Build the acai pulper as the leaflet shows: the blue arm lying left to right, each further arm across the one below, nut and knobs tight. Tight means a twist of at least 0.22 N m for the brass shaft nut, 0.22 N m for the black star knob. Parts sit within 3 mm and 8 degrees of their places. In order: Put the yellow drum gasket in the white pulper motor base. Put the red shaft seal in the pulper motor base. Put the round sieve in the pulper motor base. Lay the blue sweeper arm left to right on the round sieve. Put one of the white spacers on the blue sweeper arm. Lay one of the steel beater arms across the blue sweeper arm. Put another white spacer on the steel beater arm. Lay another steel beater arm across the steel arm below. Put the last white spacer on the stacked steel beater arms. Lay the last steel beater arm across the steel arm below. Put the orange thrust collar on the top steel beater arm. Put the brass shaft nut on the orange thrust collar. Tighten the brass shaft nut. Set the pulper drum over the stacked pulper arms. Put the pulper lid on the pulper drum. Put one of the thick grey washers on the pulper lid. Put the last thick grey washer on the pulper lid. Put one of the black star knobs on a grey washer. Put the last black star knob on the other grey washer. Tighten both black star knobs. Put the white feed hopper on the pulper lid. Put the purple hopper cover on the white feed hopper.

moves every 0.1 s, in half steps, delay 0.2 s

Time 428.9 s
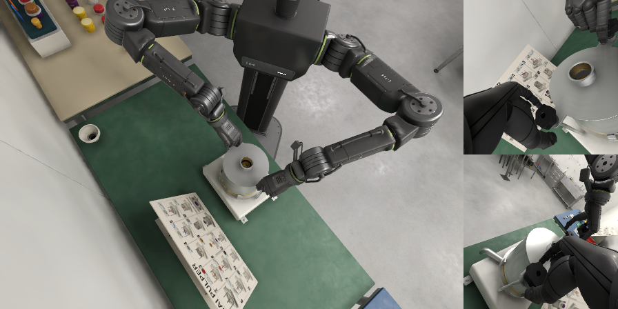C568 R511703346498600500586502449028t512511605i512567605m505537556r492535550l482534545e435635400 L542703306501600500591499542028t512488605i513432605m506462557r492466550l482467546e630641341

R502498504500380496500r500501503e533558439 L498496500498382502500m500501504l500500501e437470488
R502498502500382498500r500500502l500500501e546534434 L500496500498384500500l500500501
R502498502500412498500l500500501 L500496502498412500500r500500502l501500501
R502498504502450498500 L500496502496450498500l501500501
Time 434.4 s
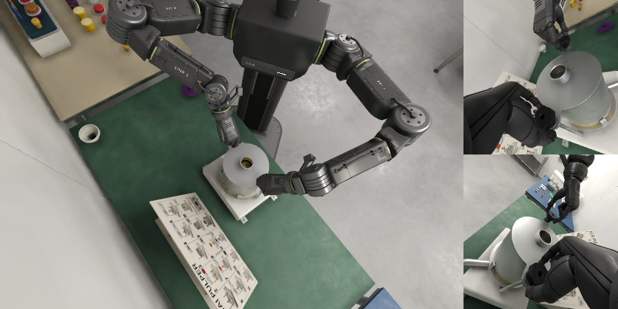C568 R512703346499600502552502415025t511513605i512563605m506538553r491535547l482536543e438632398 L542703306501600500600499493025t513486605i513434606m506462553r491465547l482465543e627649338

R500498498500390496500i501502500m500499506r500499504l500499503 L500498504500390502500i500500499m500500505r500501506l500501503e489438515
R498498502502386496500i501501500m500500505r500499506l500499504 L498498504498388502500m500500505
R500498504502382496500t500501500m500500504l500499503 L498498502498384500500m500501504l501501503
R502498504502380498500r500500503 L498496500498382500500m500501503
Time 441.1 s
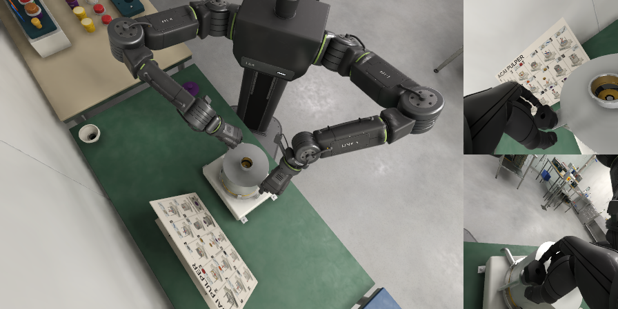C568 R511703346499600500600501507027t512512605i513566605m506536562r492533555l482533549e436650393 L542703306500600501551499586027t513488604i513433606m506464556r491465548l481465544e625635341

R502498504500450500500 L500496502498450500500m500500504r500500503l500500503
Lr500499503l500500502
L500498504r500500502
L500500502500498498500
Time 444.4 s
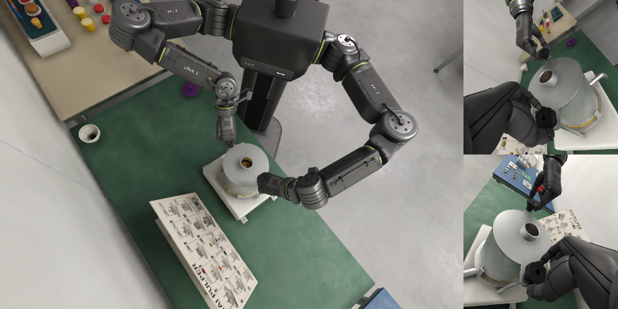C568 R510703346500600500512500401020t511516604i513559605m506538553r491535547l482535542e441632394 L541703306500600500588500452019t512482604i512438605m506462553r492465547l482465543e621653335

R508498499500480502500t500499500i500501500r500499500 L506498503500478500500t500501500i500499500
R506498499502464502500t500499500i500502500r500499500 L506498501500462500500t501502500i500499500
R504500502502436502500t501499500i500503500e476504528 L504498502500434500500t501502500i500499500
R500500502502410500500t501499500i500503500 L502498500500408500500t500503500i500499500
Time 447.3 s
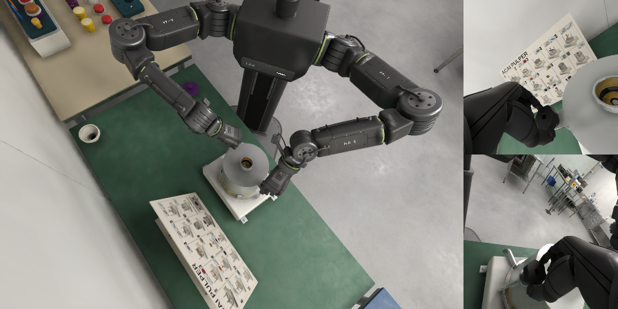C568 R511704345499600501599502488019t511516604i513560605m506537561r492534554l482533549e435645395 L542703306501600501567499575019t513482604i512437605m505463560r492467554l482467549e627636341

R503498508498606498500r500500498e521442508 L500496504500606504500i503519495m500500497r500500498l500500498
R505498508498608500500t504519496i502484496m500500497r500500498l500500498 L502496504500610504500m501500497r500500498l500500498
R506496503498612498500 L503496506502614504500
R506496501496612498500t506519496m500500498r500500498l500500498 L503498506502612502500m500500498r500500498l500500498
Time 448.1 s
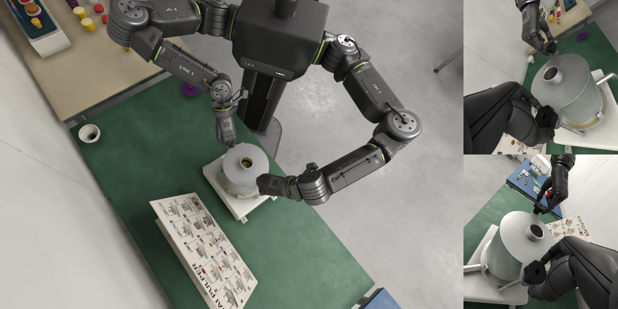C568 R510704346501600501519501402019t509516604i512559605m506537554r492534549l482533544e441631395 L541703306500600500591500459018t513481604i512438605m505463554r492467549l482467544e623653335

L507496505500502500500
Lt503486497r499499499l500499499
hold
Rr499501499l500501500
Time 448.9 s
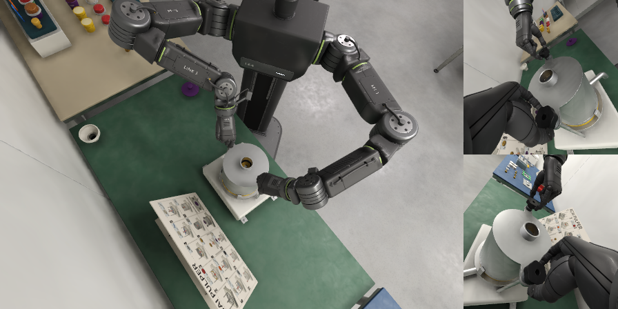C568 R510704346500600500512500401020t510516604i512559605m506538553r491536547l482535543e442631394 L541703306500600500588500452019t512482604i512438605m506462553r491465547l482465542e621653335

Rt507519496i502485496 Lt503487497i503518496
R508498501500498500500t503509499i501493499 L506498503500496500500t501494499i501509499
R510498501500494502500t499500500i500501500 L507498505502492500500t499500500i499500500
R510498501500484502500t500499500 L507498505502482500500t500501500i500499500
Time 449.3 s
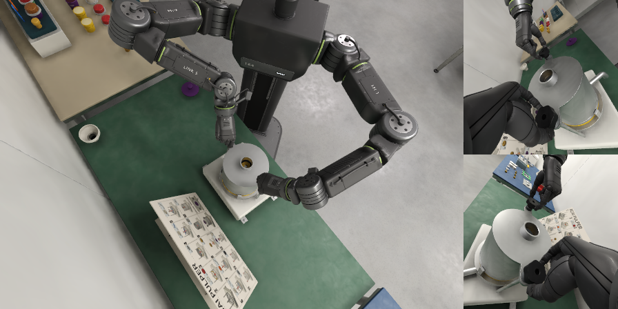C568 R510704346500600500512500401020t511516604i512559605m506538553r491536547l482535543e441631394 L541703306499600499588500452019t512482604i512438605m506462553r491464547l482465542e621653335

R510498501500472500500t500499500i500501500 L507498505502472500500t500502500i500499500
R504498502500446500500t501499500i500502500 L504498504500448498500t501502500i501499500
R502500502500418500500t502498500i500503500e475500534 L502498504500418498500t501504500i501499500e542466522
R498500502500398500500t503497500i501505500m500499504r500498502l500499501 L500498502500398500500
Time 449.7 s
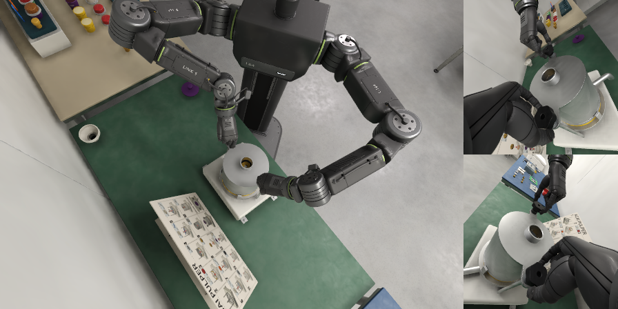C568 R512703346500600501527501404024t509513604i512561605m506538553r491536547l482535543e440632396 L542703306500600500594500467023t512484604i512434605m506462553r491464547l482465542e624653336

R500498500500392498500t502498500m500499506r500498505l501498504e474532518 L500498504500392502500t500502500
R500496498498392496500t502500500m500498506r500499504l500499503e468574503 L500498504500390502500i500500499
R500496498500388496500t501501500m500500505l501499505 L500498504500388502500e495436516
R498498500500384496500m500500504r500500502l500499503 L498496504500386502500
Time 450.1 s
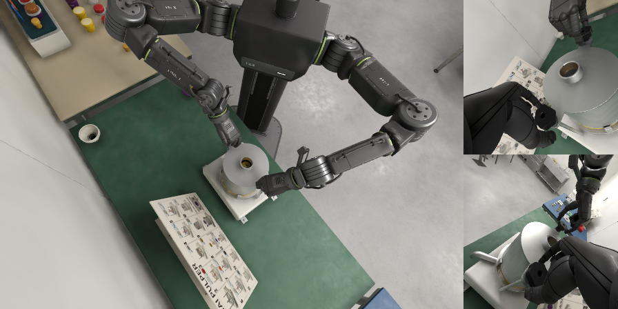C568 R511704346498600501572502431028t512511604i513566605m506537557r491534550l482534545e437632400 L542703306501600500598499520026t512486604i513433605m506462553r491464547l482465542e630646340

R500498502502380496500l500499503 L498496502498382502500i499501500
R504498504502380496500r500500502 L498496502498380500500t500501500m500500501r500501501l500500501
R504498504502380498500r500500502e546536432 L498496500498380500500i500501501m500501505r500501503l500501503
R502498504500398498500l501500501 L498496500496398500500m500502506r500501506l501503504
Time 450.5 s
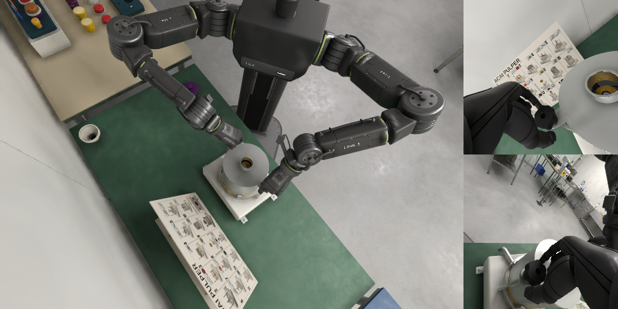C568 R511703346499600500600501500027t513512604i513566605m506536562r491534553l482533549e435650394 L542703306500600501557499582026t512487604i512433605m506462553r491465547l482465542e626635341

R502498502500434498500r500500502 L500498502496434500500t501501500m500501506r500501505l500501504
Lm500500505l500500502
L500498504r500500502l500500501
Lr500500502l500500501
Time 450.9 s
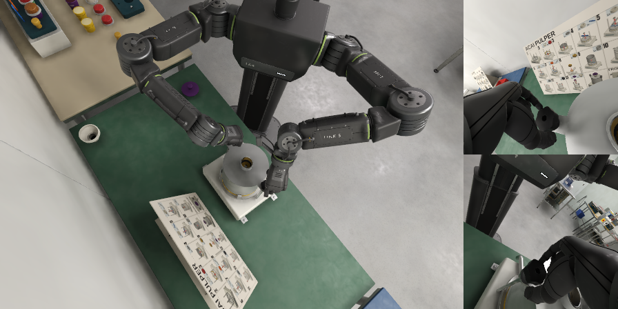C568 R511703346501600500590499544027t513512604i513566605m506536562r491534555l482533550e441652386 L541703306499600500515500599026t512488604i512434605m506464560r492466552l482466547e617633339

hold
Lr500500502l500500501
Ll500500501
Ll501500501
L498500502l501500501
hold
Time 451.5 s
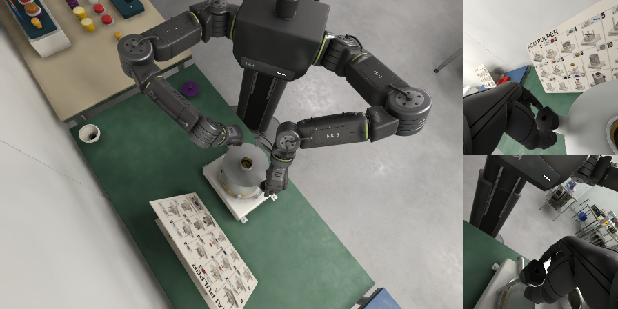C568 R511703346500600500589500545027t513512604i513566605m506536562r491534555l482533550e441652386 L541703306500600500515500599027t513488604i512434605m506463562r492466555l482467549e617633339

L498500502l500500501
L498500502
hold
Ll500501501
Rt500501500 Lt500499500i500501500
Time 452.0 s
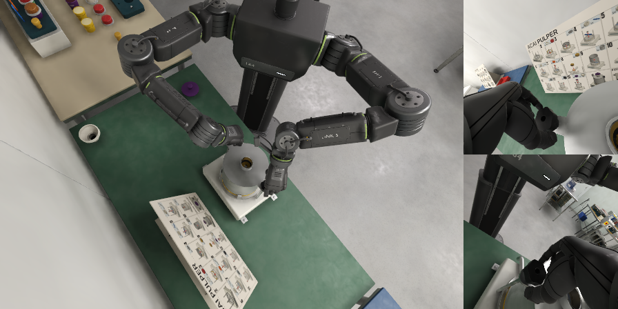C568 R511703346500600500589500545027t513512604i513566605m506536562r491534555l482533550e441652386 L541703306500600500515500599027t513488604i512434605m506463562r492466555l482467549e616633338

R500498504500504500500t500505500i500495500 L500498502500504500500t500495500i500505500
R500498504500508500500 L500498502500510500500
R500498502500520500500t500505500i500495500 L500498502500520500500t500495500i500506500
R500500502500530500500t500504500i500495500e487492515 L502500502500530500500t500501500i500506500
R500500502500554500500t501504499 L502500502500554500500t500499500i501503500
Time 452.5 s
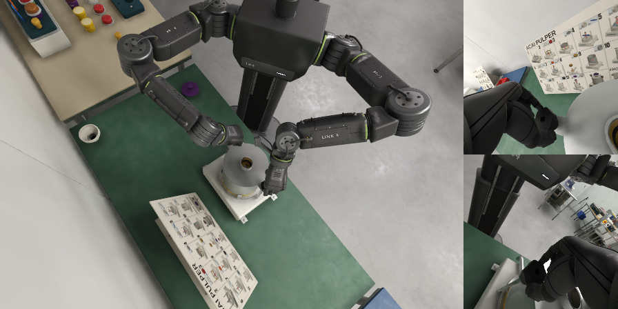C568 R511703346500600500591500542022t512515605i513563605m506536562r491534555l482533550e441652386 L541703306500600500518500598022t513485604i512438605m506463562r492466555l482468550e616634338

R500500502500582502500t501511498i501488498m500500498r500500498l500500498 L502500502500580500500t500491499i502509498m500500499r500500499l501499499e551512513
R500500504500604502500t503518496i502483495m500500497e467458555 L502500504500602500500t500483497i502515496m500500497r500500497l501500498
R500498504498614500500r500500497l501500498 L502498504500614500500t500480496i502518495
R500498504498614498500t504520495i502483495m500500497l501500498 L502498504500614502500t500482496m500500497l501500498
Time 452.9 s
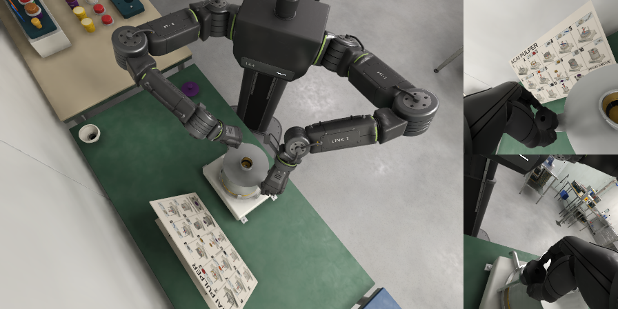C568 R511704345499600501600501500019t511517604i513560605m506536560r491534554l482533549e436648393 L541704306501600501557499582020t514484604i513439605m506463561r492466554l482467549e625635341

R500498504498612498500m500500497r500500498e509412533 L502496500500612502500i503521495m500500497r500500498l501500498
R503498506500610498500t505520496r500500498l500500498e514432519 L502496500500610504500i503520495r500500498
R505496508498610500500t505519496m500500497r500500498l500500498 L500496500500612504500m500500497r500500498l500500498
R505496506498614500500 L500498502500616504500
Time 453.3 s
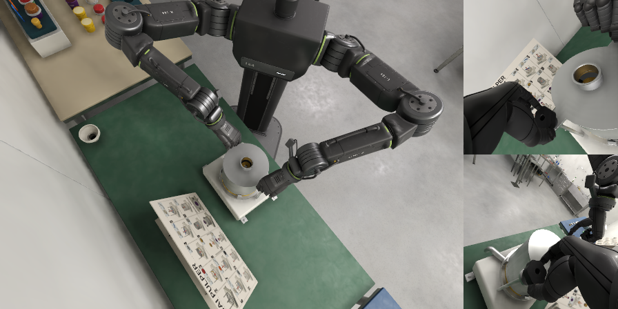C568 R511704345499600501583502444018t510517604i512559605m506536557r491534552l483533547e435639399 L541703306502600500593498537019t514483604i512439605m506463557r492466552l483467547e629639341

R506496501496616498500t507519496m500500497r500500498l500501498 L500498502500618504500m500500498r500500498l500500498
R506496501494600499500 L502496504502602504500e443542473
R506496499494566499500 L502496504502566504500t497483495m500499498r500500498l500500498
R508496499t508519496m500501499r500501498l500501499
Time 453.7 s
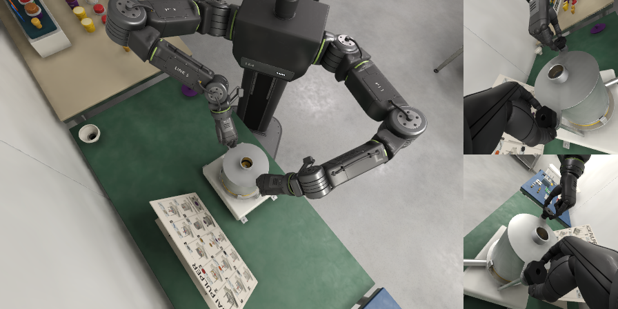C568 R510704346500600502531502405018t509517604i512560605m506537554r492534550l482533545e438633398 L541703306501600499596499471019t515483605i512439605m506463555r492466550l482467545e626651337

hold
R508496501
Rt509520495r500501499l500501499 Lr500499499l500499499
R504498502
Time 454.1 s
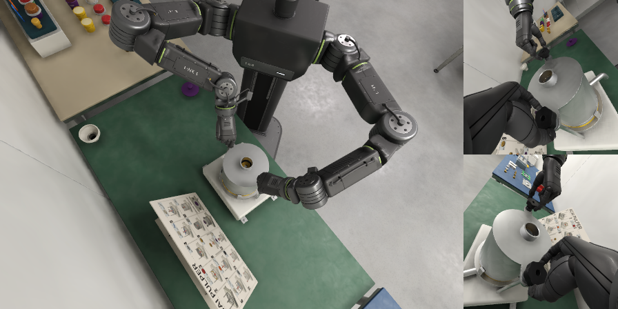C568 R510704346500600500511500401019t509516604i512559605m506537553r492534548l482534543e441633394 L540703306500600500588500452020t513484604i512440605m506462553r492466548l482467544e621654335

hold
hold
Lr499499499l500499500
Rt508518496i502486497r500501500 Lt498484496i503518495
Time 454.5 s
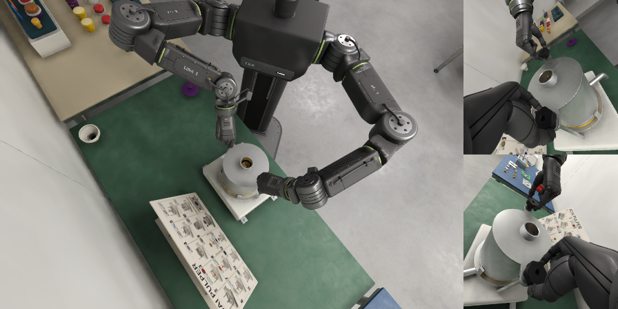C568 R510704346500600500511500401019t510516604i512559605m506537553r492535547l481535543e441633394 L540703306500600500588500452020t513484604i512440605m506462553r492466548l482466543e621654335

R508498501500498500500t504508499i501494499 L504496502500498500500t499493499i501508499r500499500
R510498501500492500500t499500500i500501500r500499500 L504498502500494500500t500501500i500499500r501501501l500501500
R510498499500482500500t500499500r500499500 L504498500500482500500i500499500
R508498499500470500500t500499500i500501500 L504498502500470500500t500502500i500499500
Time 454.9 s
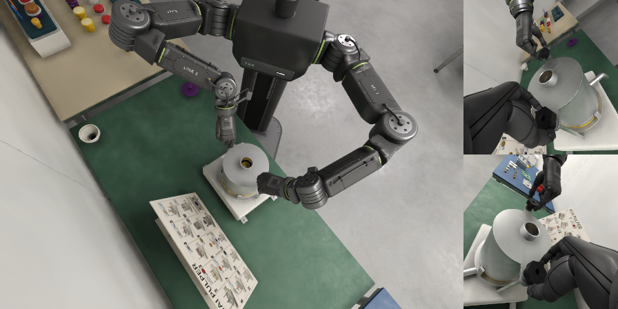C568 R510704346500600500512500401020t510516604i512560605m506537553r492536547l481535543e441633394 L540703306500600500588500453021t513484604i512439606m506462553r492465547l482465543e621654335

R504498502500444502500t502499500i500502500 L502498502500444500500t500502500i500499500
R500500502502416502500t502498500i500504500e475500534 L502500502500416498500t500504500i500497500e544466522
R498500502500398500500t503498500i500505500m500499504r500500502l500499503 L500498502500398500500t500503500i500496499m500501504r500500502l501500501
R500498500500392498500t503498500m500500505r500499505e478518520 L500498502498392502500t500501500i501496499m500501506r499499504l501501504
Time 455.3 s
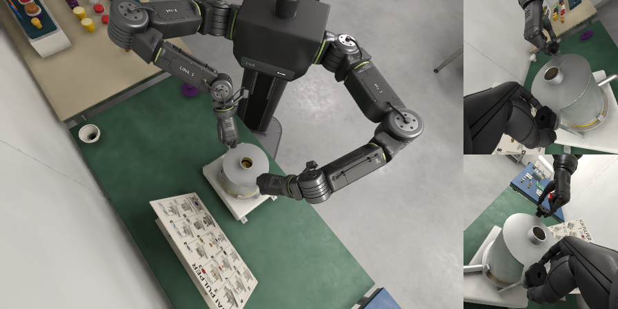C568 R512704346499600501534501406025t509512604i512562605m506537553r492535547l481535543e439633396 L541703306500600500597500474025t513486604i512436606m506462553r492466548l481466543e624653336

R500496498498390496500t502500500m500500506l501498505e476558502 L500498504498390502500i501498499m500501507r499500504
R500496498500386496500i501501500m499500505l500499502 L500498504500388502500i501500500m499500505e495440514
R500498500500382496500m499500504r500500502l501498503 L498496504500384502500m499500503r500500502l500499503
R500498502502380496500m500500503r500500502 L496496502500382502500m500500502r500500502l500500503
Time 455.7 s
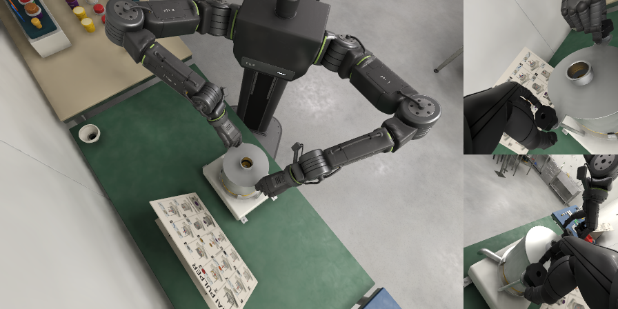C568 R511704346498600500587502452028t512511604i512566605m506537559r492534552l482533547e434640399 L541704306501600500590499544027t513488604i513432605m506464560r492466552l482467547e630640341

R502498504502380496500m500500502l501499502e529560441 L498496500498380500500i500501500
R502498504502380498500r500500502l500500501e544536434 L500496500498380500500m500500501r500500502
R502498504502402498500 L500496502496402500500
R502498504502438498500l500501501 L500496502496440498500
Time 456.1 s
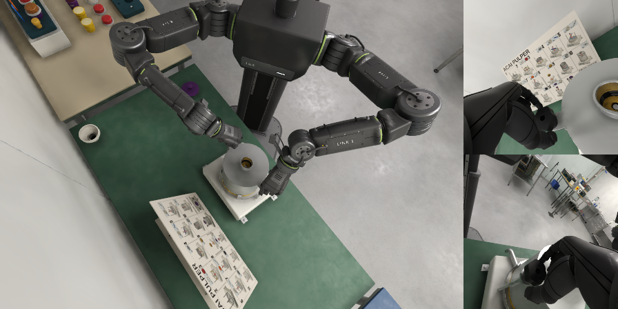C568 R511704346499600500599501511027t512512604i513566605m505537562r492534554l482532549e436649393 L541704306500600502548499588027t513488604i513433605m505464562r492466554l482467549e625636340

R502498504r500500501 L500500504498472498500
Lr500501501
hold
L500498502
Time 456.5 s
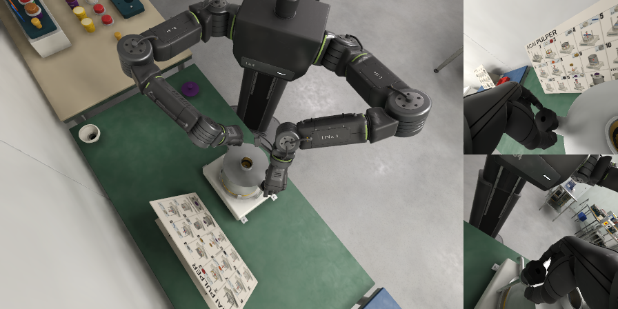C568 R511703346500600501589499545027t512512604i513566605m505537562r492534555l482533550e441652386 L541703306499600500515500599027t513488604i513433605m505464562r492466555l482467550e616634338

Rt501503500i500497500 L500498500500502500500t500497500i500502500
R500500502500506500500t501505500i500495500e500492502 L500498502500506500500t500495500i500505500
R500500502498514500500 L502498502500514500500
R500498502498526500500t500505500i500495500 L502498502500524500500t500501500i500504500
R500498502500538500500t500499500i499500500 L502498502500538500500i500504500
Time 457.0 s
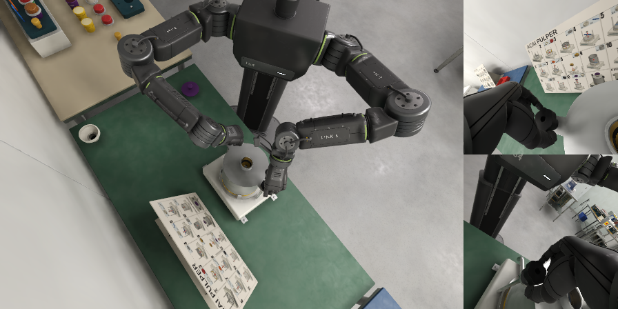C568 R511703346500600501590500544024t513514604i513564605m505537562r492534555l482533550e441652386 L541703306500600500515500599024t513486604i513435605m505464562r492467556l482467550e616634338

R500498502500564500500t500506499i500494499m500500499r500500499 L500500502500564500500e543510510
R500500502500590500500t501513497i501487497m500500497r500500497l500500498 L500500502500590500500t500496500i500502500
R500498502498608500500t502518496i502482496e469450557 L500500504500608500500t500489499i501509499m500500498r500500498l500499499
R500498504498616500500m500500497l501500498 L502498504500616502500t501482497i502515496m500500497l501500498
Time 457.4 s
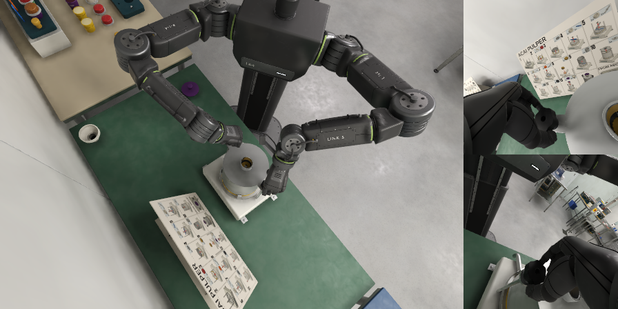C568 R511704345500600500598500518021t512516604i513561605m505537562r492534555l482533550e437649392 L541703306500600501542499591023t513487604i513438605m505464562r492467556l482467550e624636340

R500498504498614500500t504518496i502483496m500500497r500500498l501500498 L502496502500614502500t500483496i502518495r500500497
R503498506500610498500i502484496r500500498 L500496500498610504500t501483496i503521494m500500497l501500498
R503498508500608498500t505519496m500500497r500500498l500500498e519440510 L500496500498608504500m500500497r500500498l500500498
R505498506500608498500r500500498l500500498 L500496502500610504500i503520495r500500498l500500498
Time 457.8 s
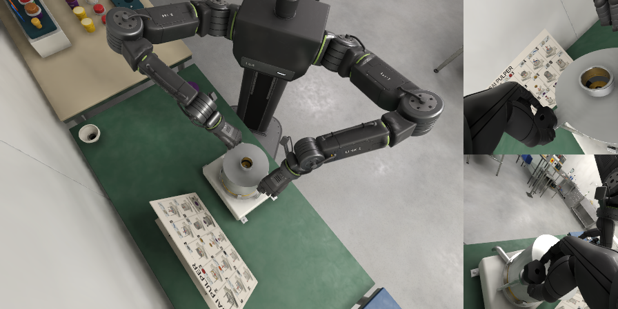C568 R511704345498600500588502453019t511517604i513559605m505537558r492534552l483533547e436635400 L541704306502600501589498546019t513483604i512438605m505464559r492467553l483467548e630641341

R504496504498612500500 L500496504500614504500m500500497r500500498l500500498
R506496501496614500500t507518496m500500498r500500498l500500498 L500496504502616504500e443550471
R506496501494590501500 L502496504502590504500m500500498r500500498l500499498
R506496501494554501500 L502496504502554502500m500500498r500500498
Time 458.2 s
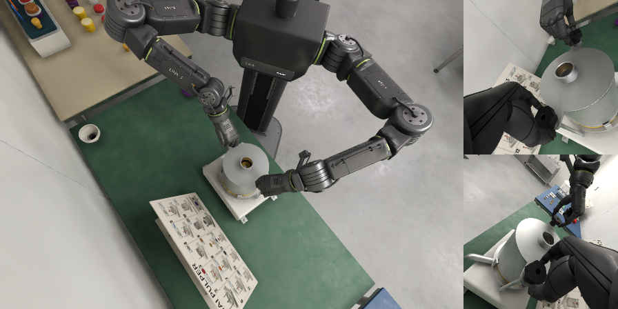C568 R511704346499600502550502413019t509517604i512559605m505537556r492534550l482533545e438632399 L541704306501600500600499491019t514483604i513439605m505464556r492467551l482467546e628650338

Rt508519496m500501498r499501499l500501499 Lt499484496i502518495m500499498r500500498
R508496501 Lt499489498i502513497r500499498l500499499
Lt499493499i502509498
R508496501500500500500 Li502509498
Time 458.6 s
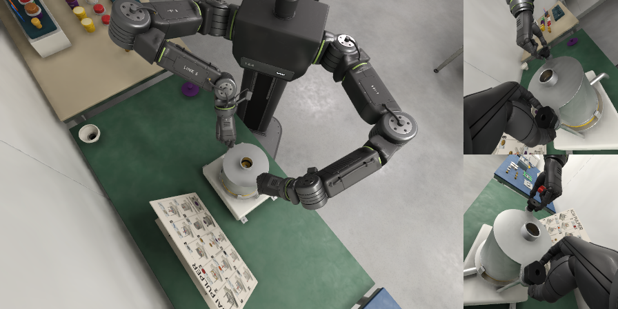C568 R510704346500600500512500401019t509516604i512559605m505537554r492534548l482533544e442631394 L540704306500600501588500453020t514483604i512439605m505463554r492467549l482466544e621654335

Rt509520495i502485496r500501499l500501499 Lr500499500
hold
hold
hold
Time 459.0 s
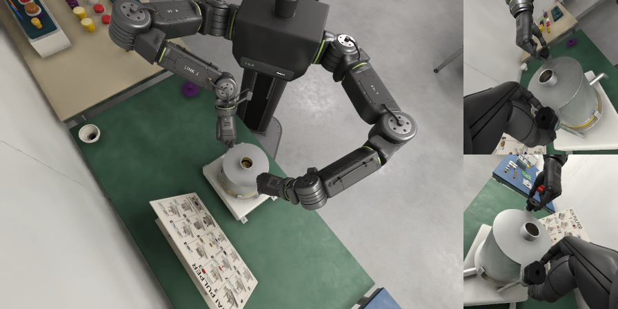C568 R510704346500600500512500401020t509516604i512559605m505538552r491535548l482534543e442631394 L540704306500600501588500452021t513484605i513439605m505463553r492466548l482465543e621654335

L506496503r499499499
L508496503
Rt510520495r500501500
Lt500490498i501511498
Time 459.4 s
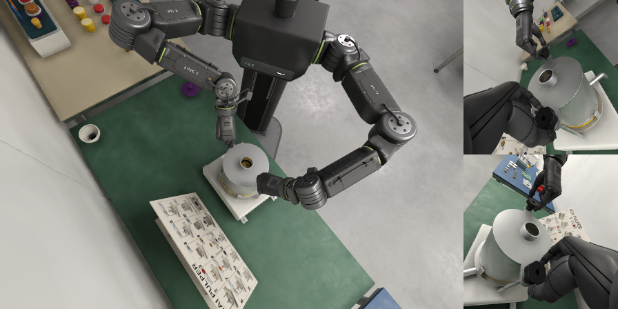C568 R510704346500600500512500401020t510516604i512559605m505538552r491535547l482535543e442631394 L540703306500600500588500452021t513484605i513439605m505463553r491465548l482465543e621654335

Lt501488498i501513497
Lt501486498i502515497
Lt501485497i502517496
R504498502 Lt501483496i502519495r500499499
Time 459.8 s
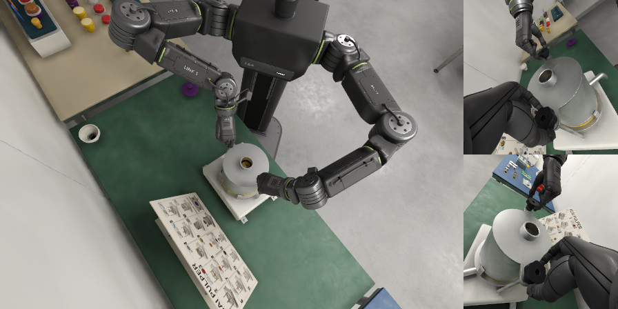C568 R510704346500600500512500401020t511516604i512559605m505538552r492536547l482535543e442631394 L541703306500600500588500452020t513483605i513438605m505463553r491465547l482465543e621654335

Li502519495
R506498501 L506496501
Lt502484496
Rt506517497i502488497 Lt502487497i503516496
R510498501500496500500t503507499i501495499 L506496501498496502500t500494499i501507499
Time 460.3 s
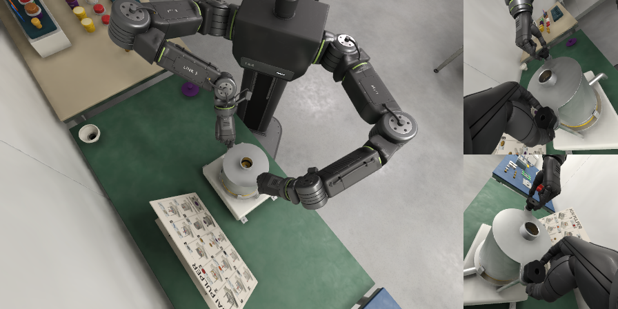C568 R510704346500600500512500401020t513516604i512559605m505538552r492536547l482535543e441632394 L541703306500600501588500452020t512483604i512438605m505463553r491464547l482465543e621654335

R512498501500492502500t500499500i500501500 L506496503498492502500t500501500i499500500
R510498501500482502500t500499500i500501500 L506496503500482500500t500501500i500499500
R510498501500468500500t501499500i500501500 L504496502500468500500t500502500i500499500
R504498502500440500500t501499500i500501500 L504498502500440500500t500503500i500499500
R500500502502414500500t501497500i500505500e475500534 L500498502500414500500t500504500i500498500e544466522
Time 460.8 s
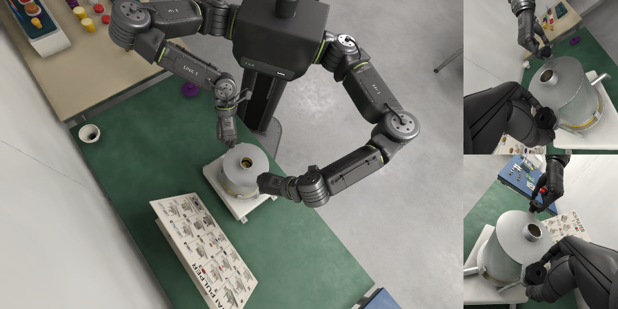C568 R511704346500600500518500402024t511513605i512561605m505538552r492536547l482535543e441632394 L541703306500600500591500458022t512484604i511435606m505463553r491464547l482465543e622654335

R498500502500396500500t501497500m500499504r500500503l500499501 L500498502500396500500
R500496498498392498500t501498500i501504500m500500505r500499503l500498505e480520518 L500498502500392502500t500502500
R500496496498390496500t501500500m500500506r500498506l500499504 L500498504500390502500r500500501
R500496498500388496500t500501500m500500505l501498503 L498498504500388502500i500501500m500501504l500501503
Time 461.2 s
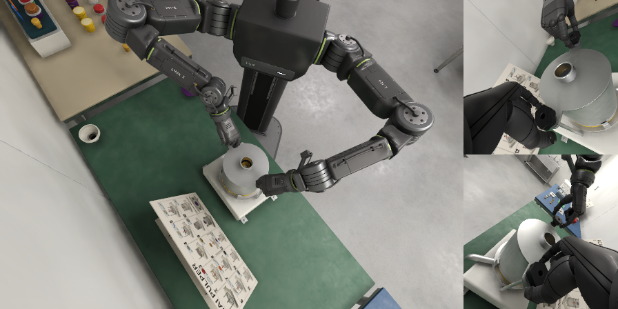C568 R511704346498600501569502428028t513511605i512566605m505537555r492536549l482534544e437632400 L542703306501600500599499515027t512488604i512432606m505463553r491464547l482465543e630646340

R500498500502382496500m500500504r500500503l501500503 L498498504500384502500m500500505r500503503e468436507
R500498502502380496500m500499503r500500502l501500503 L498496502498382502500i501501500m500500505r500502503l500501503
R502498504502380496500t500501500r500500502 L500496502498380500500t501500500m500500504r500501502l500500502
R502498504500380496500m500500501e544538434 L500496500498380500500m500501504r500500502l500500502e422474483
